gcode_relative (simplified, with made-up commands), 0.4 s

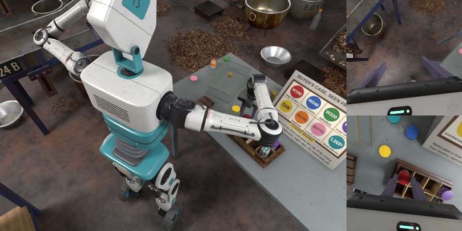R 423 -407 81, 0 0 -100, -10 -100 0, 45. L 366 424 321, 26 15 -95, 50 -87 0, 128. Base. Camera -435 -537 1109, 51 35 -78, 53 -84 -3

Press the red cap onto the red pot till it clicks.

T1 G91 G1 X-0.3 Y-0.2 Z-14.3 A0.0 B0.0 C0.0 S35.5
